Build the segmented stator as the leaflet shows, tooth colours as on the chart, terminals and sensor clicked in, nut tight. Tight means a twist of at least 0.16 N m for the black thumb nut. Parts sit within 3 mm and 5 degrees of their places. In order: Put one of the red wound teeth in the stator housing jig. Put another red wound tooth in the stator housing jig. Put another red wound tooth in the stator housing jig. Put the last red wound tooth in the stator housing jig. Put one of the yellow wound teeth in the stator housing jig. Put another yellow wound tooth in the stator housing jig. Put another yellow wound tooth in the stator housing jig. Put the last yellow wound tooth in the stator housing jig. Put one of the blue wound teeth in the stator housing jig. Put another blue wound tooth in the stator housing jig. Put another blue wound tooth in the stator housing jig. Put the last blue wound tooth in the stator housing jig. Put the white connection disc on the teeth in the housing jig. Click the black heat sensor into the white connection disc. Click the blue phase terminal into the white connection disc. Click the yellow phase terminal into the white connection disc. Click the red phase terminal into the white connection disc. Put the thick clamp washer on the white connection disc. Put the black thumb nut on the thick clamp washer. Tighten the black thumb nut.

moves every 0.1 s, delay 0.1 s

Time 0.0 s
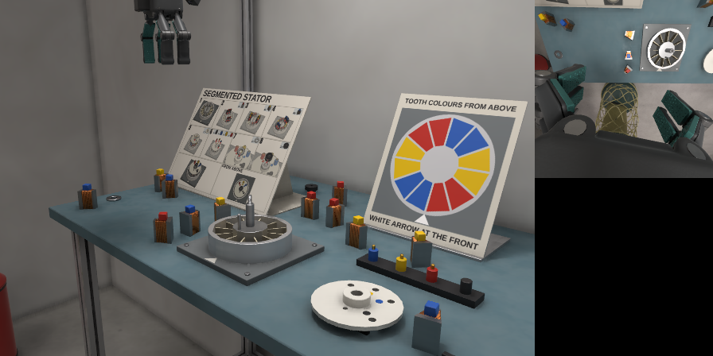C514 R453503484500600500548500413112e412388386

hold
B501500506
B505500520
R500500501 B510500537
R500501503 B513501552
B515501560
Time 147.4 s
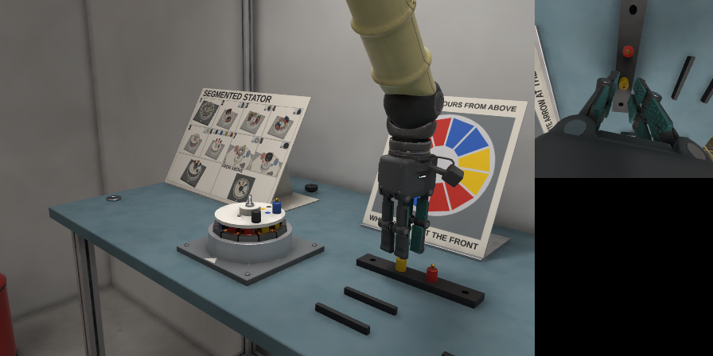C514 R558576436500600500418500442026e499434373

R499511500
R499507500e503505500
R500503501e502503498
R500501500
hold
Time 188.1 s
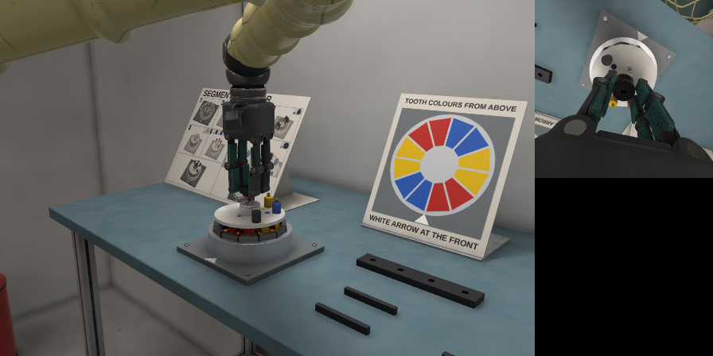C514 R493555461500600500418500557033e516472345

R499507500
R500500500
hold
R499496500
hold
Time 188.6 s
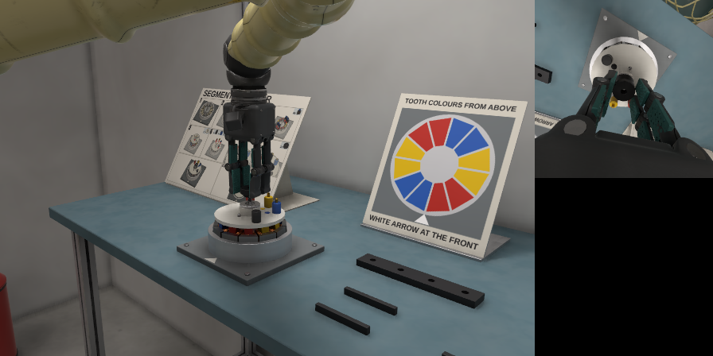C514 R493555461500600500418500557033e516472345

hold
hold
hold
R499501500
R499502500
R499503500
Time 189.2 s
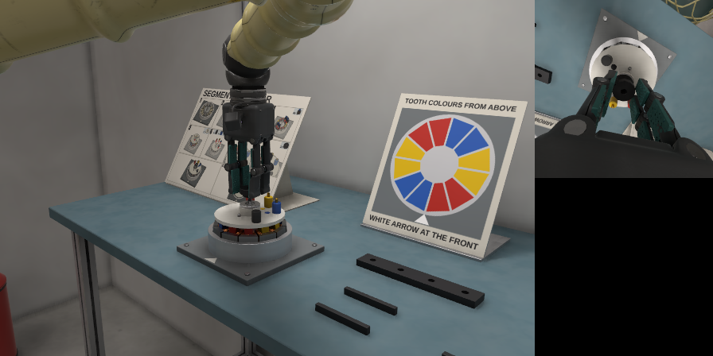C514 R493556461500600500418500557033e516472345

R499503500
R499503501
R499503501
R500503500
R499503500
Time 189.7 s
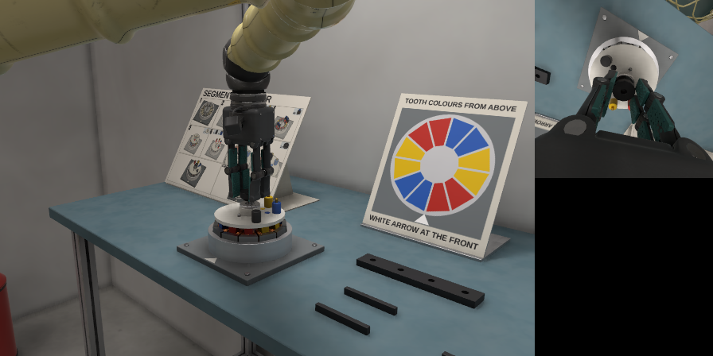C514 R494557461500600500418500557033e516472345

R499502500
hold
R499503501
R499503500
hold
R500503501
R499503500
R499503499
hold
R498503500
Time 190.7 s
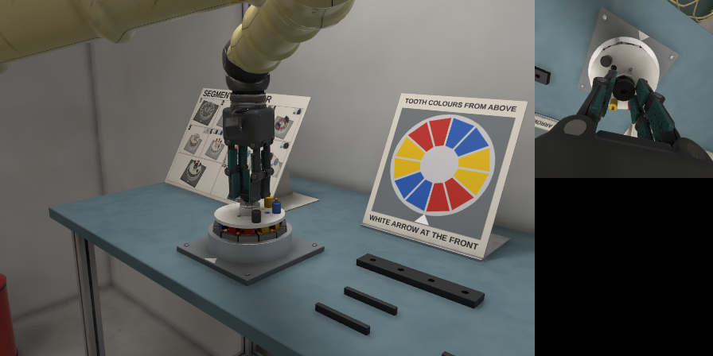C514 R494557461500600500418500557033e516472345

hold
R498502501
R498503501
hold
R499503502
R500502502
hold
R500503501
R501503501
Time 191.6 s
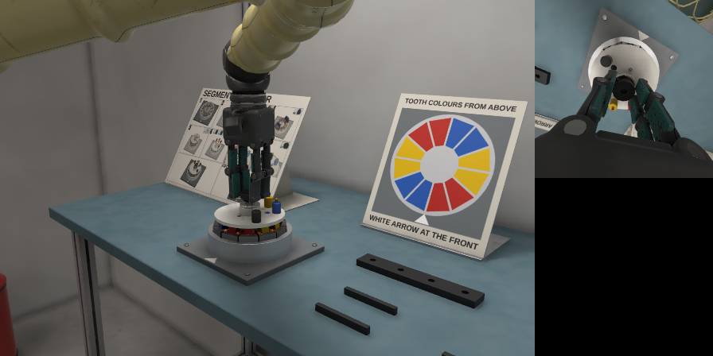C514 R494557461500600500418500557033e516472346

R502503501
R501503500
R501503499
hold
R501503498
R500503498
hold
R499503498
R498503497
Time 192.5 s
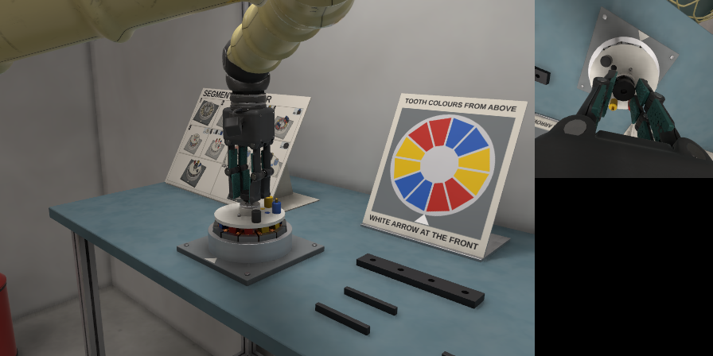C514 R494557461500600500418500557033e516472345

R497503498
hold
R498503499
R499503500
R500503501499499500500
R501503502
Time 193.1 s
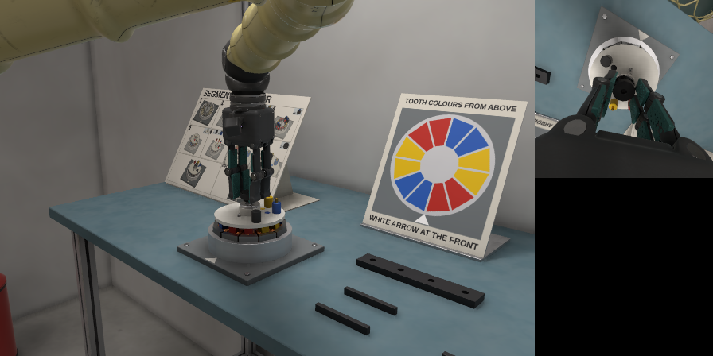C514 R494557461500600500418500557033e516471346

hold
R502503502
R501503501500500500500
hold
R501503502
R502503503
R502503504
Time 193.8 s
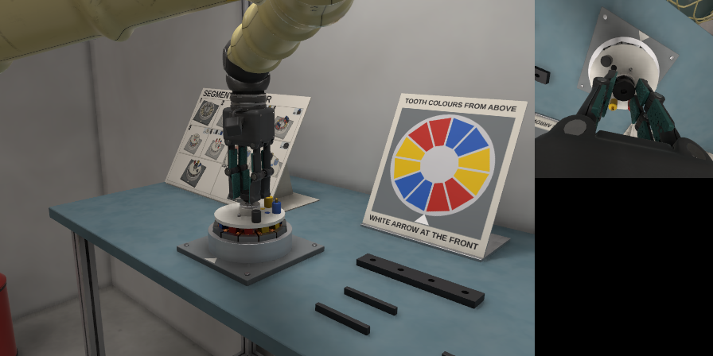C514 R494557461500600500417500556033e516471346

hold
R500501501500500500500
hold
hold
hold
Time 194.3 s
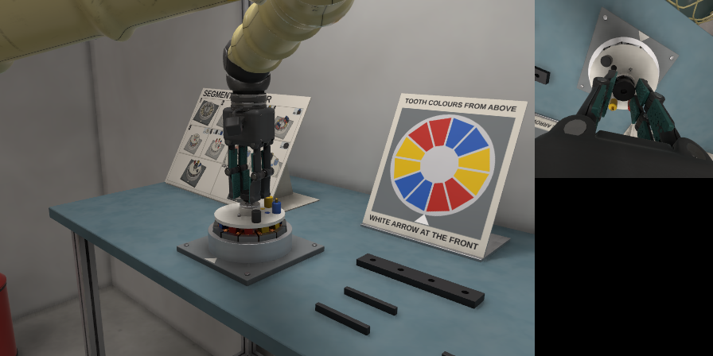C514 R494557461500600500417500556033e516471346

hold
hold
R500501502500503500500
R500501501500521500500
R500501501500540500500e499496502
R500501501500549500500
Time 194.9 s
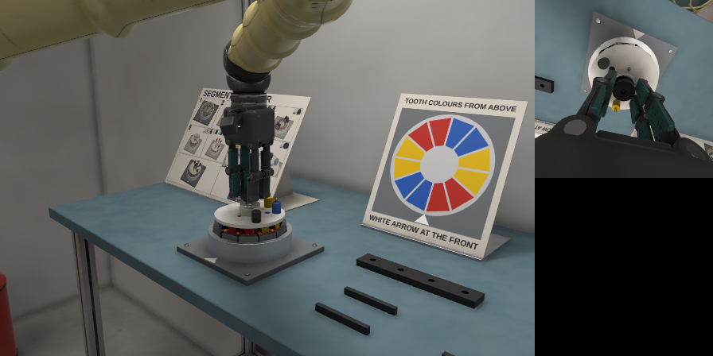C514 R494557461500600500438500578033e515470346

R500501501500551500500e499496502
R500501501500551500500
R500501501500551500500e499496502
R500501501500551500500
R500501501500551500500e499496502
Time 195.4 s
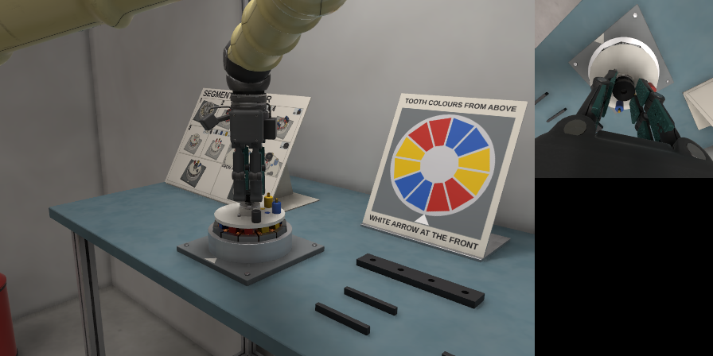C514 R494558461500600500528500596033e515467347

R500501501499551500500
R500501501500551500500e499495502
R500501501500550500500
R500501501500550500500e499496502
R500501501500551500500
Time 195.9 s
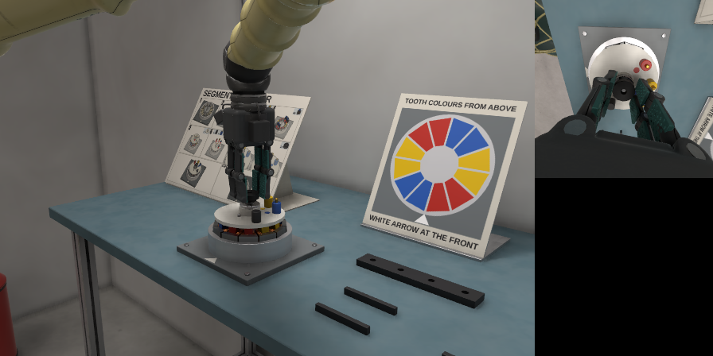C514 R494558461500600500595500533033e514464348

R500501501500551500500e498494503
R500501501500550500500
R500501501500550500500e498493503
R500501501500551500500
R500501501500551500500e498493503
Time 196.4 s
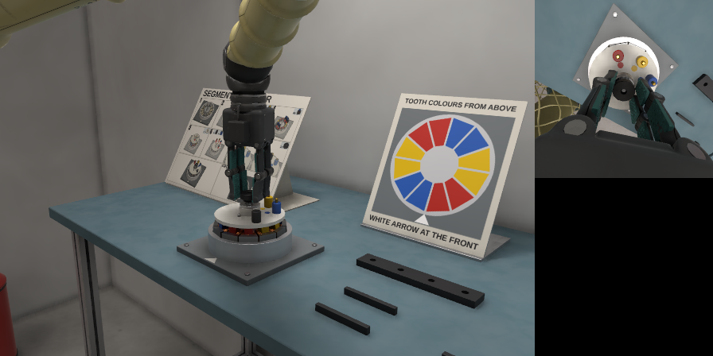C514 R494558461500600500581500442033e513459349

R500501501500550500500
R500501501500550500500e498493503
R500501501500551500500
R500501501500551500500e497492503
R500501501500551500500
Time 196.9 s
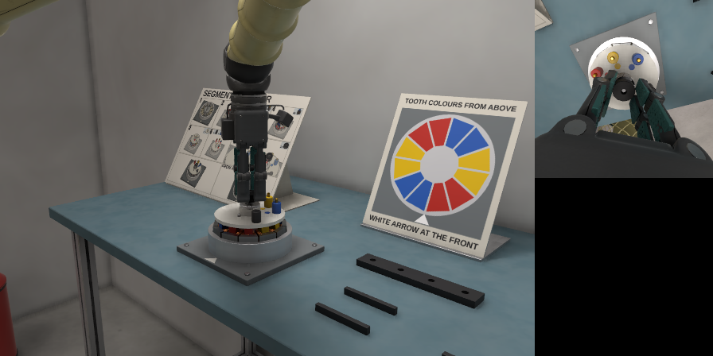C514 R494558461500600499500499400033e511455351

R500501501500553500500e497491504
R500501502500553500500
R500501502500552500500e496490505
R500501502500539500500
R500501501500522500500
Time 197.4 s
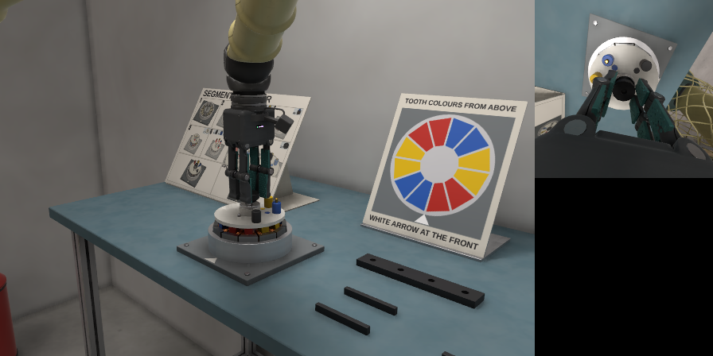C514 R494558461500600499421499439033e509449353

R500501501500513500500
R500501501500511500500
R500501502500510500500e500500501
R500501502500510500500
R500501502500510500500
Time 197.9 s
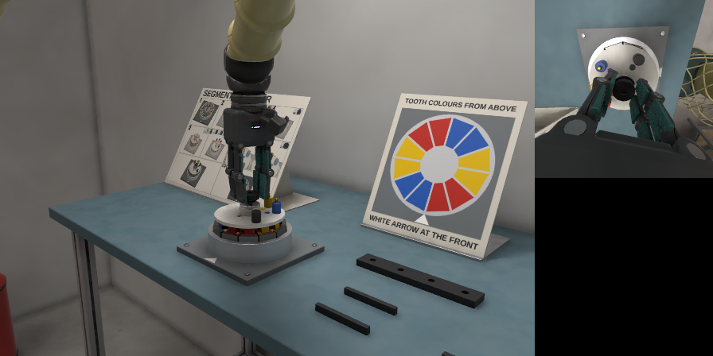C514 R494558461500600499409499458033e508448354

R499501502500510500500e491480511
R498501502500510500500e480458523
R498502503500510500500e467441537
R499501502500512500500e456435547
R499501502499515500500e450439553
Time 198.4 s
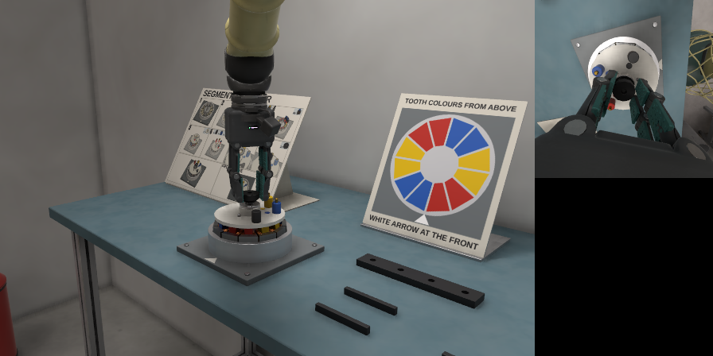C514 R494558461499600500402499481033e495425367

R499501502499518499500e450449554
R499501502499518499500e453460551
R500500502500518499500e456469547
R500500502500518499500e459475544
R499500502499522499500e458479546
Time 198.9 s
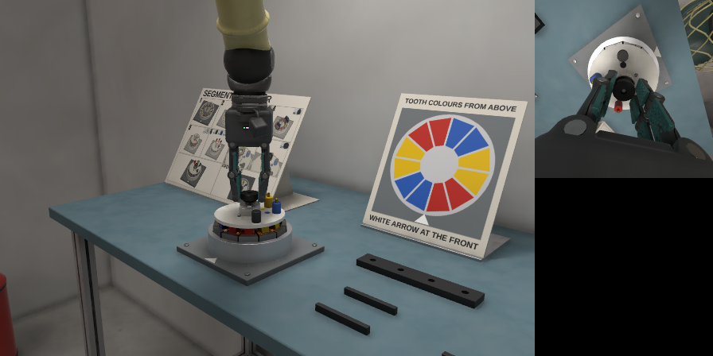C514 R494558461499600500401499512033e472405390

R499500502499528499500e451482553
R500500502499533499500e447486557
R500500502499529499500e455492549
R500500502500516499500
hold
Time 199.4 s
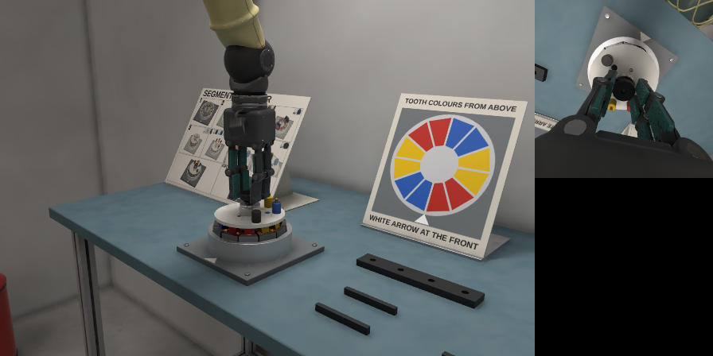C514 R494558461499600500417499556033e451399411

hold
R500500500500500500500
hold
hold
hold
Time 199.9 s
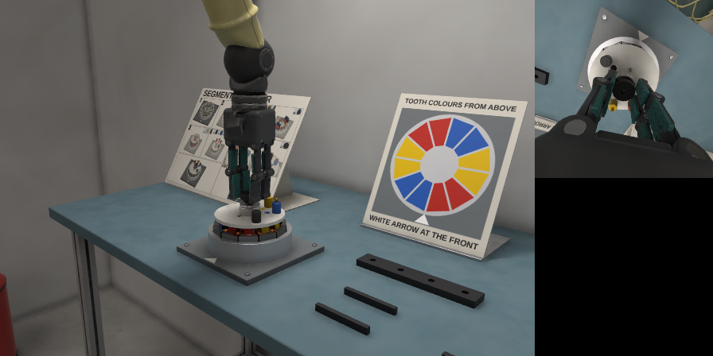C514 R494558461499600500418499557033e451399412

R500500501500500500514
R500500501500500500510
hold
hold
R499500500500499500500
R499500500500484499500
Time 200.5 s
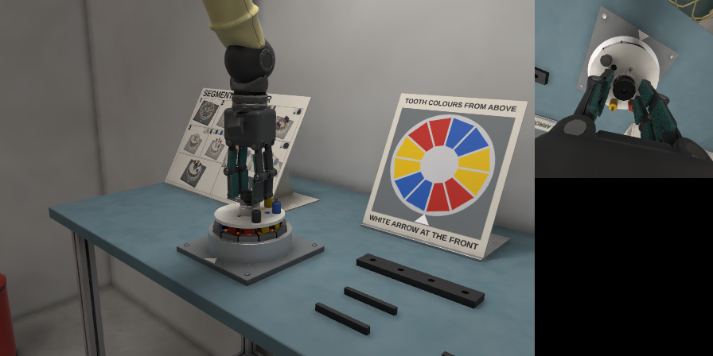C514 R494558461499600500418499557043e451399412

R500500501500462499500
R500500501500449500500e525505474
R500500500500445500500e530507469
R500500500500445500500e531509467
R499500500500445500500
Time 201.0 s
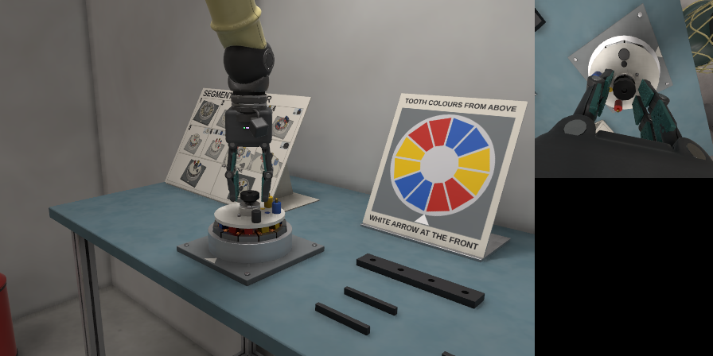C514 R494558461500600500402500482043e464402399

R500500500500445500500e532514467
R500500500500445500500
R500500500500445500500e532519467
R499500500500445500500
R500500500500445500500e530523469
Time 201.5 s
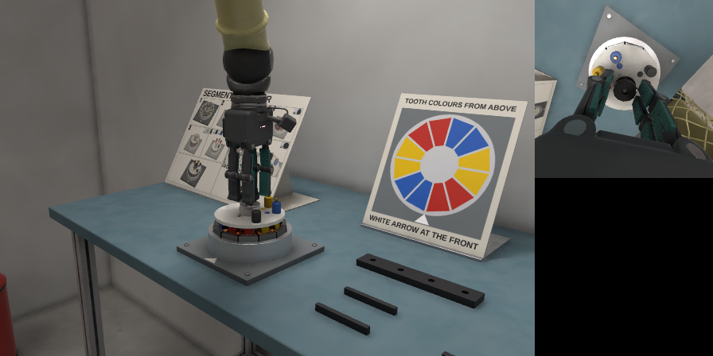C514 R494558461500600499467499406043e481411382

R500500500500445500500
R500501500500445500500e526526473
R499500500500445500500
R499500500500445500500e522526477
R499499501500445500500
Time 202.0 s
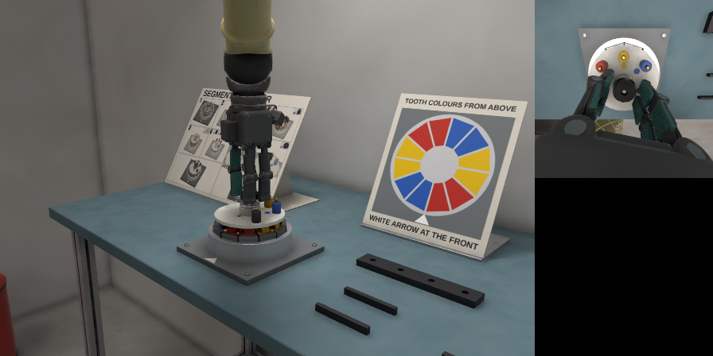C514 R494558461500600500565500424043e494424368

R500501500500444500500e518525482
R500500500500445500500
R499500500500445500500e515523485
R499500500500446500500
R500501500500447500500e511520489
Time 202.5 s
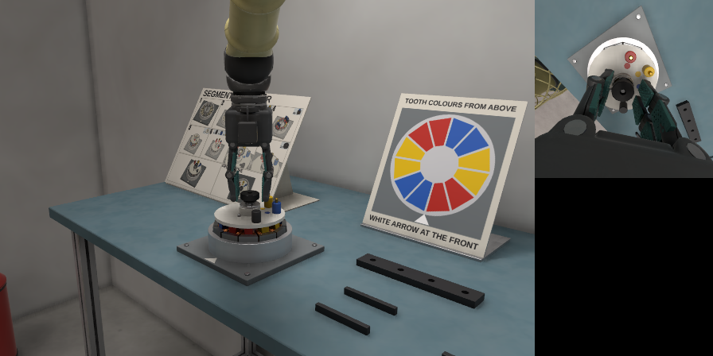C514 R494558461500600500598500518043e503436359

R500500501500448500500
R500500500500447500500e509518491
R499500500500447500500
R499500500500448500500e508517492
R499500500500448500500
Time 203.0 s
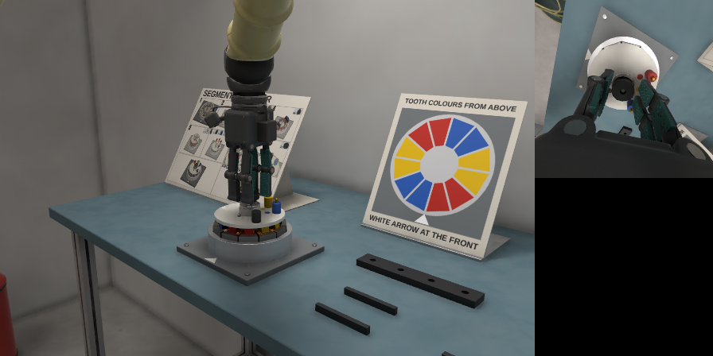C514 R494558461500600500539500592043e507445355

R500500500500447500500e506515493
R500500500500447500500
R499500500500447500500e506515494
R499499501500447500500
R500500500500451500500
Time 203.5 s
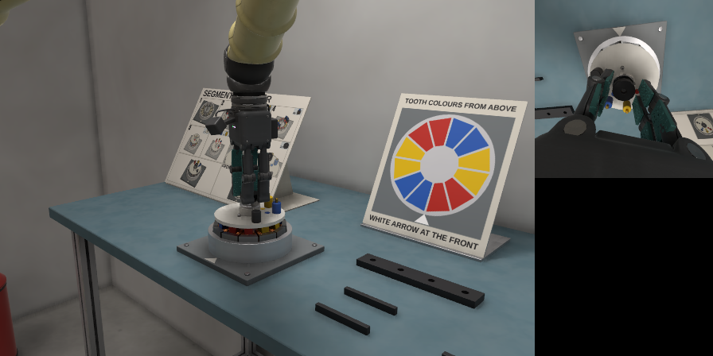C514 R494558461500600499444500583043e510453352

R500500500500469500500
R499500500
hold
R499500501500500500500
Re502505499
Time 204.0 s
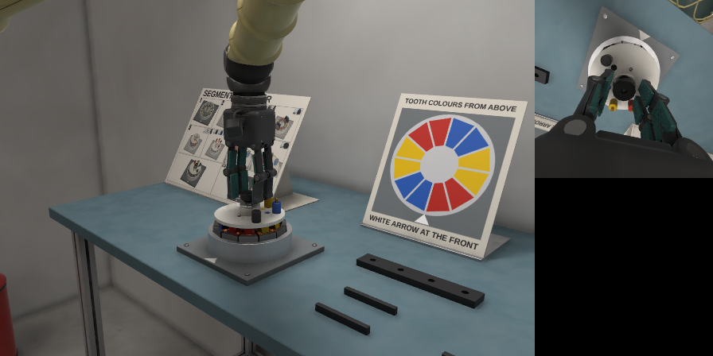C514 R494558461500600500417500556043e511454352

hold
hold
R500499500500500500460
R500499500500500500460
R499500500500500500460
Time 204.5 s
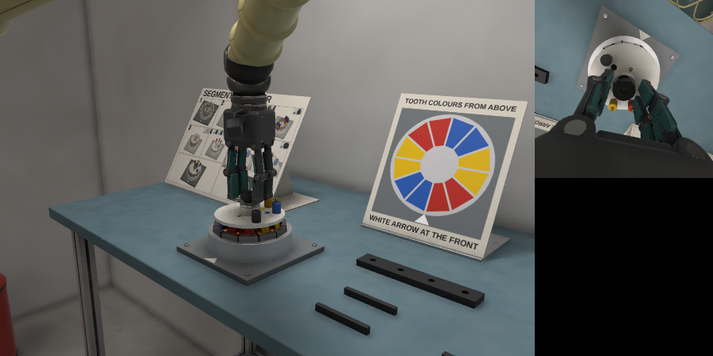C514 R494558461500600499417500556034e511455351

hold
R499500500500504500500
R499500500500522500500
R499500500500542500500
R499500500500551500500e496490504
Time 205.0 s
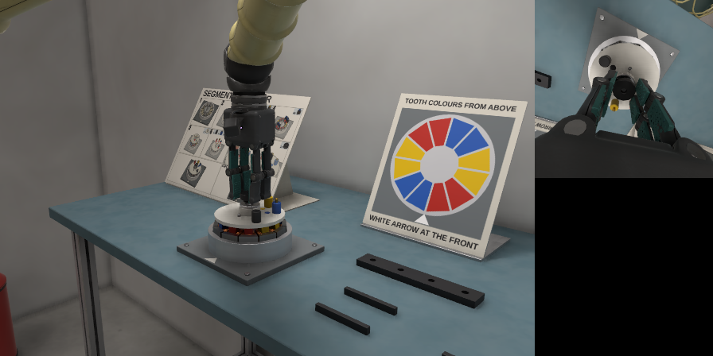C514 R494558461500600499432500573033e510452352

R499500500500553500500
R499500500500553500500e495488505
R499500501500553500500
R499500501500553500500e494487506
R499500501500553500500
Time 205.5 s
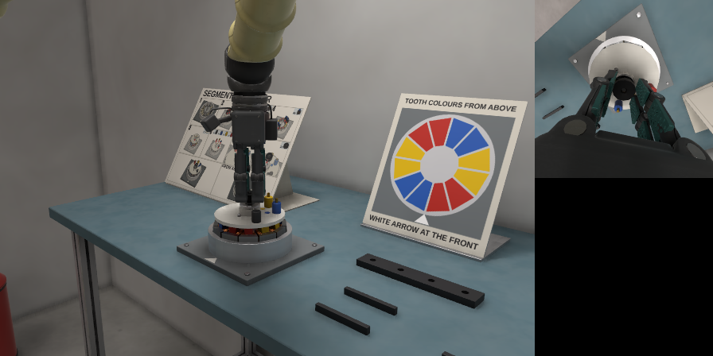C514 R494558461500600499524501597033e507445355

R499500502500553500500e493485508
R499500502500553499500e493485508
R499500502500553499500
R499500502500553500500e490482511
R499500503500553500500e490482511
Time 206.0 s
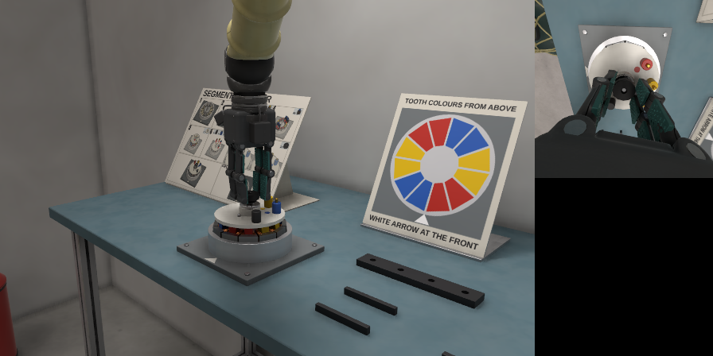C514 R494558460500600499595501532033e503437359

R499500503500553499500
R500500503500553499500e487479515
R500500503500554499500
R500500503501556499500e483477518
R501500503500556499500
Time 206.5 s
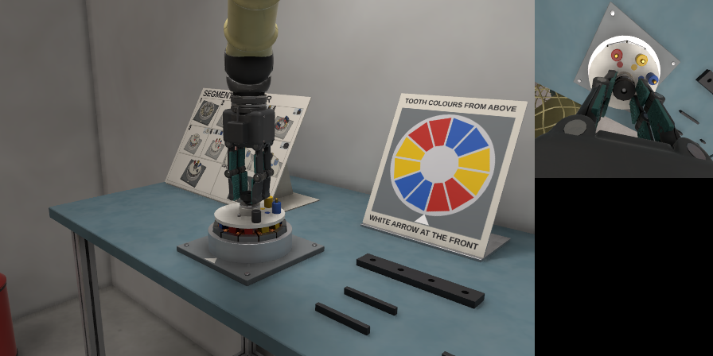C514 R494558460499600499577500437033e495425367

R501500503500555500500e478475523
R501500503500555499500e477475525
R501500502500556499500
R501500502500556499500e472475531
R501500502499556499500
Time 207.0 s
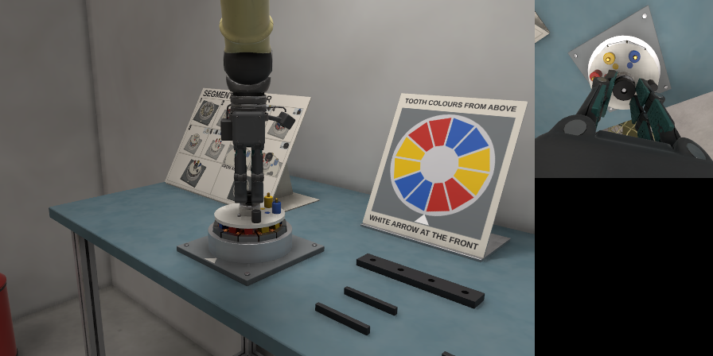C514 R493558461499600500484500401033e482412380

R501500502499555499500e468478534
R501500501499555499500
R501500501499555499500e467483535
R501500501499556499500
R501500501499556500500e468488535
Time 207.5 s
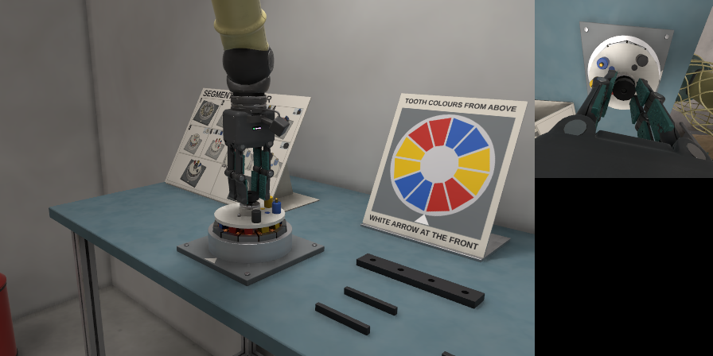C514 R494558461499600500406499465033e465403397

R500500501499553500500
R500500500499547500500e475494527
R500500500500541500500
R500499500500530499500e476497525
R500499501500515499500
